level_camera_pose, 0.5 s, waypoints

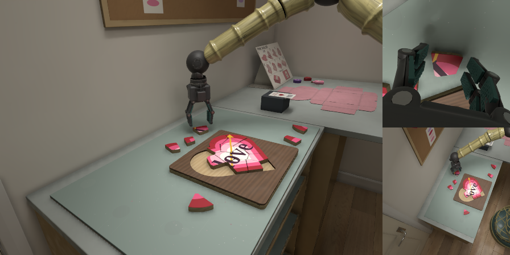R 20 360 898, 1 100 0, 98 0 19, 70. Camera 417, -2 40 92, 100 4 0
R505590475501600500598500519070

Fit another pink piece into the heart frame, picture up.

R505595475500600500598500518070
